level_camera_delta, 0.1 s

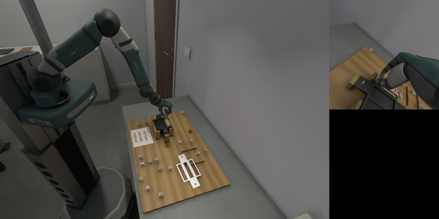R 9 647 792, -1 100 5, 96 -1 27, 5, tips 15 32 125, 15 61 126, 6 44 72. Base. Camera 773, 0 61 79, 100 -1 0

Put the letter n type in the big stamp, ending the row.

R501502492499497495497t500502499i500499499m500500501 B500500500
